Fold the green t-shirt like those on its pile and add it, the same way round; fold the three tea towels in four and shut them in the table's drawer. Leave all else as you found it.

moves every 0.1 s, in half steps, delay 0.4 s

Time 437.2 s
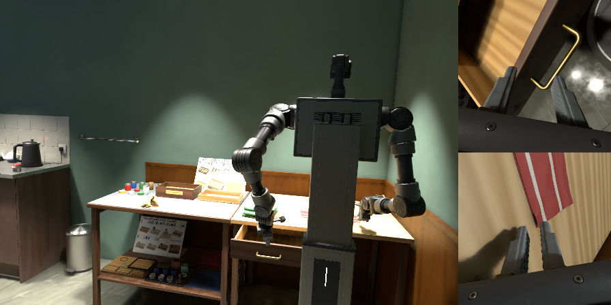C506 R698642710506563577516423562015e702589592 L555650636515578561512559420047e521543573

L505486528484468488500
L505486528485468489503
L505486528483468490500
L508486529482468488503
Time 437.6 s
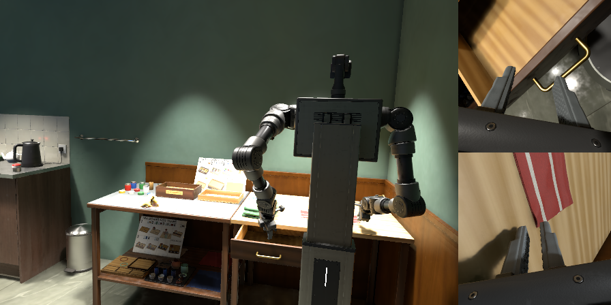C506 R698642710506563577516423562015e702589592 L555646642510584553535547419052e521540571

L507486527484468488500
L507486527484468488503
L507486527485468489500
L507486527485468489503
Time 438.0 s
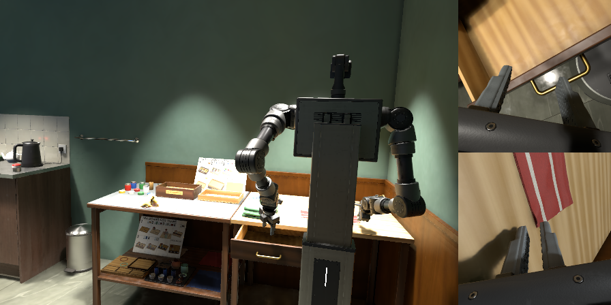C506 R698642709506563577516423562015e702589592 L557643647505589545556534425058e524543571

L510486529484468488500
L510486529482468488503
L510486529482468488500
L507486525485472489500
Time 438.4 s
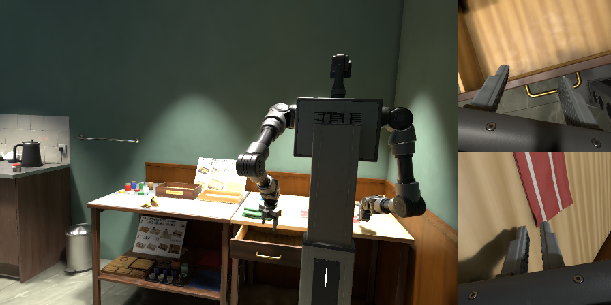C506 R698642710506563577516423562015e702589592 L558640653504593536575521437064e525548574

L505490519489480490500
L503494510493488496500
L501498504
hold
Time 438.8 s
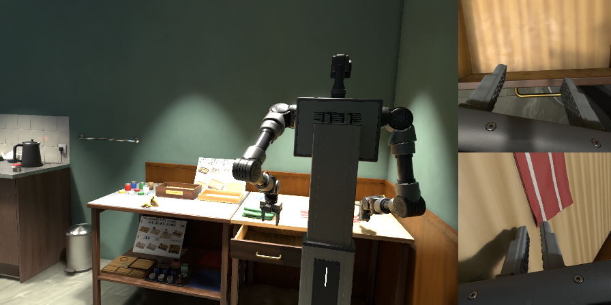C506 R698642709506563577516423562015e702589592 L560637659505597525589508455067e522554581

hold
hold
B501500500
B509500500
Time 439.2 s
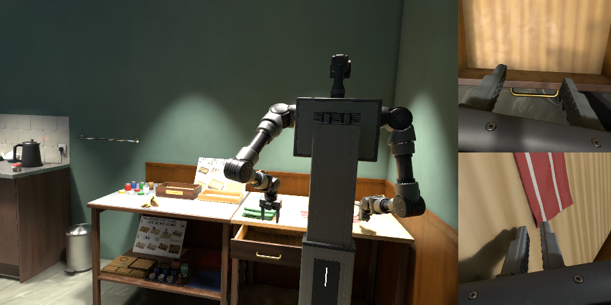C506 R698642710506563577516423562015e702589592 L560636661505598521592503461067e514556590

B523500499
B538500499
B549500499
B555500499
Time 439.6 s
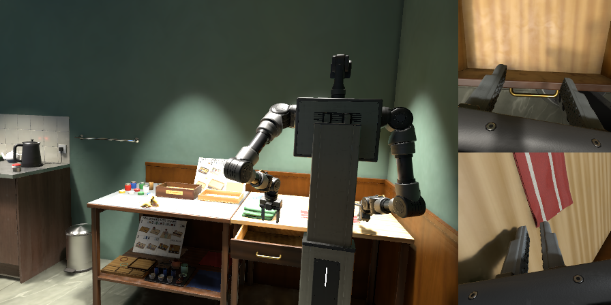C506 R698642710506563577516423562015e702589592 L561636661505598521592503461067e513556591

B554500499
B546500499
B534500500
B518500500
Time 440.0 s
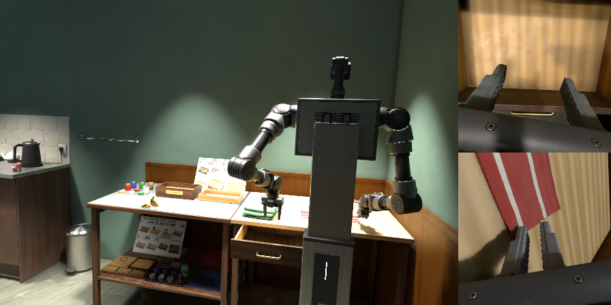C506 R703642726506563577516423562015e706589605 L566636677506597522592503461067e517556604

hold
hold
hold
hold
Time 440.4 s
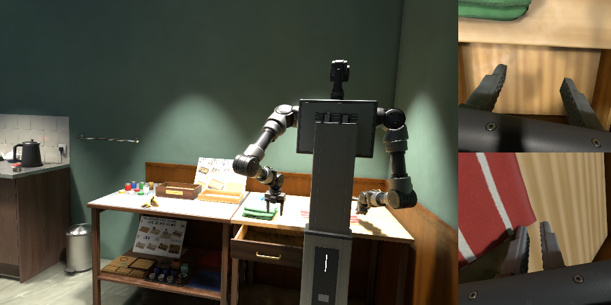C506 R709643743506564577516423562015e712589624 L571636695505598521592503461067e523556623

hold
hold
hold
hold
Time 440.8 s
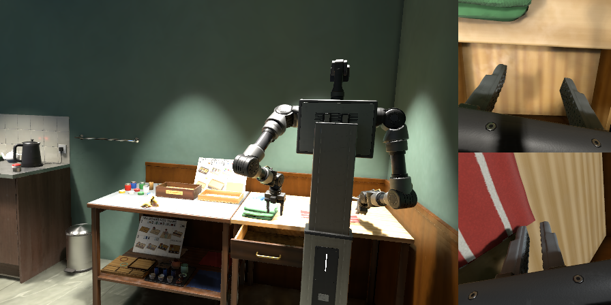C506 R709642742506563577516423562015e712589625 L571636694506597522592503461067e523556624

R501492498499506504503 L518496506499500496500
R505486497497512511506 L541494516500502492500
R507478496495520520500 L564490525499502488500
R509476494493524522500 L574488524496502486500
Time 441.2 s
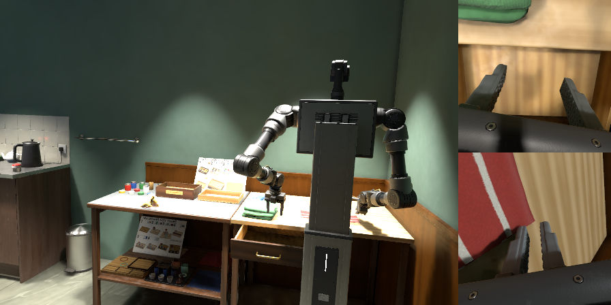C506 R709642743506563577516423562015e712589625 L571636694505598521592503461067e523556624

R505482495496516516500 L552490515e461526587
L519496503e452504577
L503500497e450492569
Le456492567
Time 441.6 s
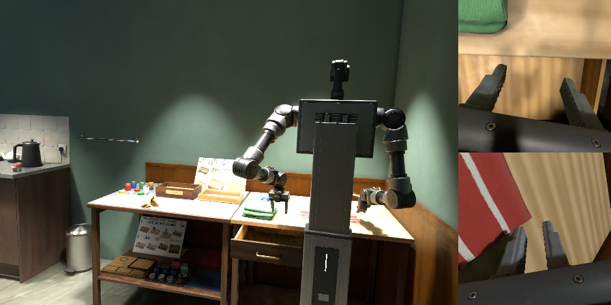C506 R710639742508566575530427561021e710589624 L580634698512597521592497460067e523560629

Le461494566
Le466496567
Le472496567
R500500500500500500503 Le478498566
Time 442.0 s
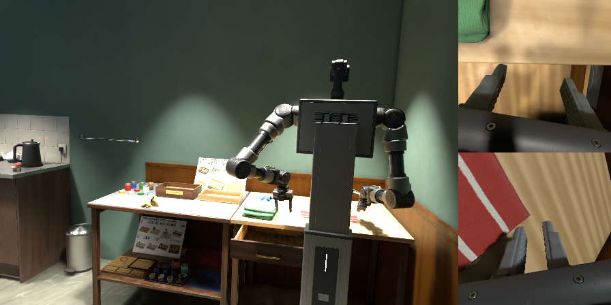C506 R710637741508567574536429561021e709589624 L585633699514597520591495460067e515563645

R500496500499504502500 L507502502498500501500
R501492498498508507500 L517502510499496502500
R503490497498510509500 L525502516497494505500
R505488497498510509500 L535502516497494503500e544542511
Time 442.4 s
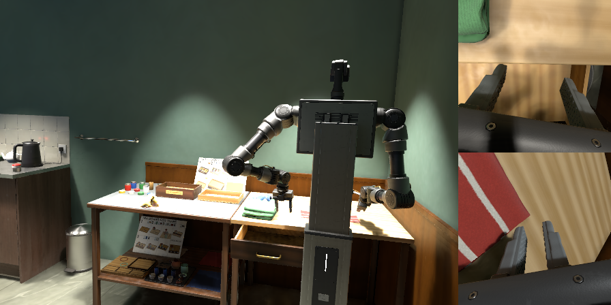C506 R710637741508567574536429561021e709589624 L585633699514597520591495460067e508562659

R505488495498510509500 L539502517496496501500e515526606
R503484497495514514500 L536508526497494505497e509518653
R503480497493522520500 L536514544499490511500e537528617
R505472497494526524505 L558512547500488508500e570546556
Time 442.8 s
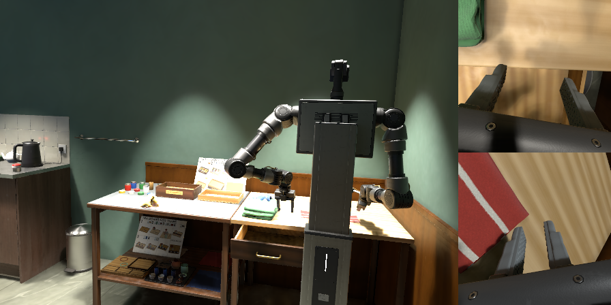C506 R711636741509568572543432559024e707589624 L588634701512598518593496462067e511566663

R508470490494526524500 L577506540499490504500e584552521
R511468487494528524507 L580502537501492502500e585548517
R512470489492528525500 L581500541501494502500e587542517
R507472494492528525503 L580500543500494500500e587538517
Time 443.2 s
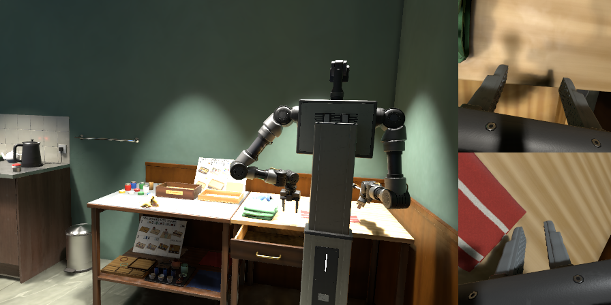C506 R711632740510572569557439555024e705590624 L597636708507598518595499468064e517571686

R506474498494528524500 L579500541498494501500
R506476498495530522503 L580498537498496499500
R509478496495532520500 L581496535499496498500
R510478497494532518503 L583496534499496498500
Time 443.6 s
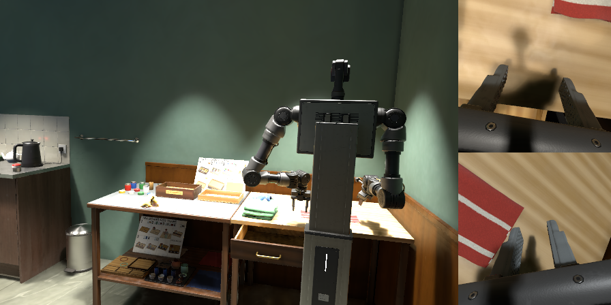C506 R713626738509577563577454544034e699590626 L613637716504598519596501473064e534581690

R510478499494532518500 L583498534
R510480499497532519500 L580502537498498499500
R508480500497532519500 L579506541498496499500
R508480498494532518505 L579512539
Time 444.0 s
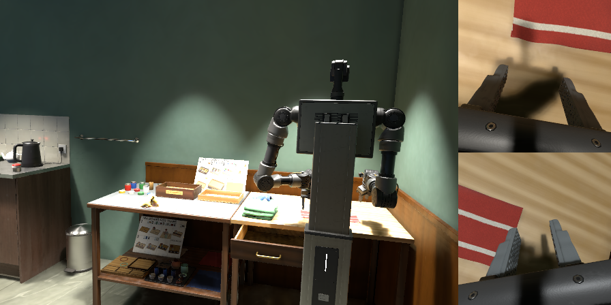C506 R715621737510581558591469527040e693591630 L630636724504598518597500476064e552587692

R510480497494532518500 L577518540500496500500
R512482497495532520503 L573526541502496499497
R508480498495532520500 L570532546502494499500
R503482497496528516500e567486528 L556530541502494499500
